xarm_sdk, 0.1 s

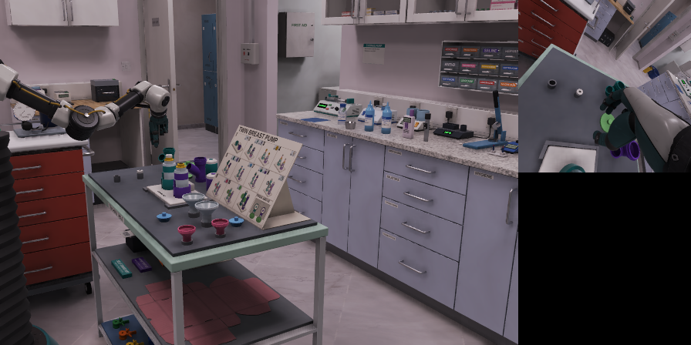R 518 -492 189, 0 -1 -100, 83 56 -1, 42, tips 15 18 124, 24 76 125, 6 76 125, -10 40 66, -21 39 60. Base. Camera -1286 -1572 613, 91 32 -26, 33 -94 0
arm.set_servo_cartesian([517.8, -492.4, 188.7, -179.7, 0.2, 124.0])
arm.set_gripper_position(376)
arm.move_thumb(14.9, 18.1, 124.1)
arm.move_index(23.6, 75.6, 125.1)
arm.move_middle(5.8, 75.6, 124.9)
arm.move_ring(-9.6, 40.0, 65.6)
arm.move_little(-21.2, 38.9, 59.7)
base.move(0.0, 0.0, 0.0)

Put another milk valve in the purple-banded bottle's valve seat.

arm.set_servo_cartesian([543.3, -453.0, 159.6, -180.2, 0.1, 123.6])
arm.set_gripper_position(373)
arm.move_thumb(14.9, 18.0, 124.1)
arm.move_index(24.4, 75.3, 125.0)
arm.move_middle(5.8, 75.0, 125.5)
arm.move_ring(-9.6, 40.0, 65.7)
arm.move_little(-21.1, 38.9, 59.9)
base.move(0.0, 0.1, 0.0)
